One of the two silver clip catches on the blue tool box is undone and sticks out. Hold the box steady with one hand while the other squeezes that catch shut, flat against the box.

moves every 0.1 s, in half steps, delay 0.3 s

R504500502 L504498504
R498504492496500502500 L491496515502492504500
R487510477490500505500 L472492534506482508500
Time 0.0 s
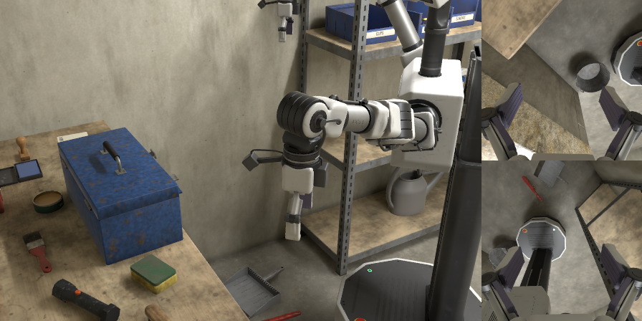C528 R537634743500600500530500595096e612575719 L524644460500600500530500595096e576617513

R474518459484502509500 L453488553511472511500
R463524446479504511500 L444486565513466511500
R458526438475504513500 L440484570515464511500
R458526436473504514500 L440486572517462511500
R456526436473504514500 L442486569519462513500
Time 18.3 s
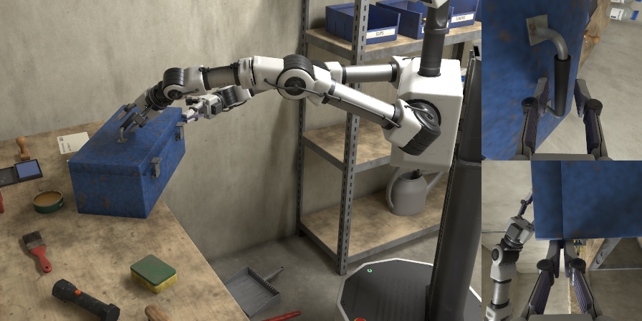C528 R452670648443500418500600500004e561655698 L415654607429561533438422511034e533615584

hold
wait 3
R508498502500500500534
hold
hold
hold
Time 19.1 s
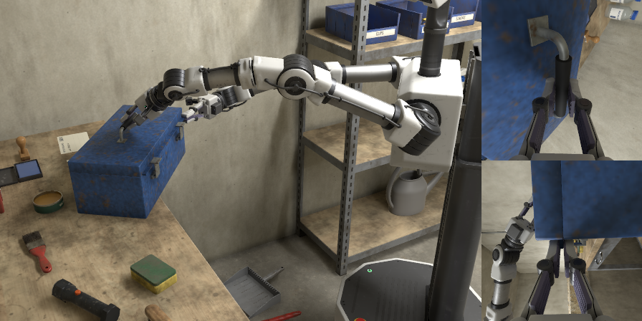C528 R452670648443500418500600500004e561655698 L415655607428561534438422511015e533615584

hold
R510498501
R510498501500500502510
hold
hold
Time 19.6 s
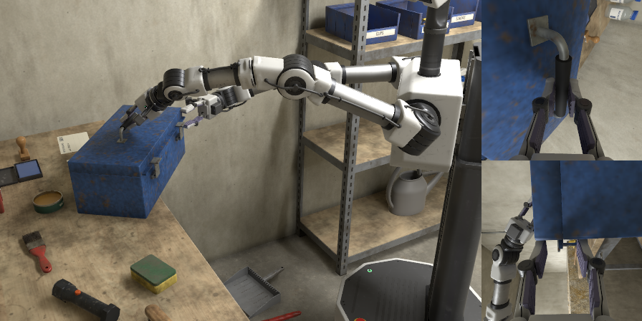C528 R452670648443500418500600500040e561655698 L415655607428561534438422511015e533615584

hold
R518496507498500500520 L508496494
R537496520 L515492481
R558492535500500500535 L530490456
R579484546 L548490425
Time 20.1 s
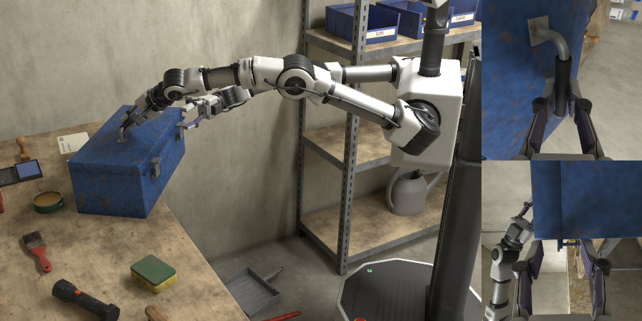C528 R452671648443499418499600500061e561653698 L415655607428561534438422511015e533615584

R585476545 L563490404
R576474540 L568490396
R554480533 L556490401500494500500
L537492406500484500500
R509496510 L515492415500472500500
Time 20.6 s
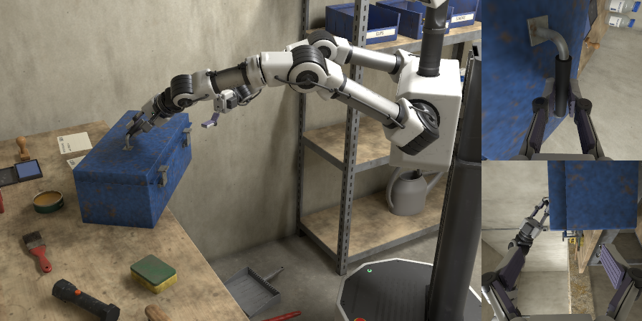C528 R468668658442499418499600500096e567625698 L425655590428561533438422511015e542604568

R504500502 L494492428502464500500
L479492445502460500500
R504498500500500500500 L470492462502460500500
L464492474502460502500
L463492478502458504500
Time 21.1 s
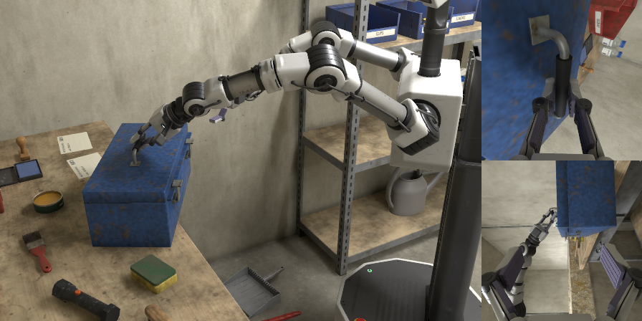C528 R471667661443499418499600500096e568622699 L427655570423562517437423497015e546602559

L461492478502456504500
L461492478502456504500
L463492482502458504500
L471492488504466504500
L482494493504476504500
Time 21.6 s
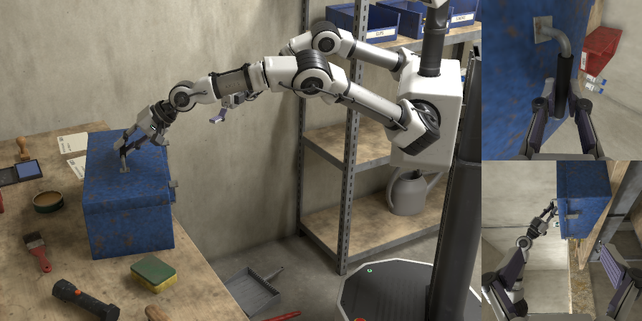C528 R471667661443500418500600500096e568622698 L417654563422562491441423478016e538610569

L494498496
L502500500
L506502502
hold
hold
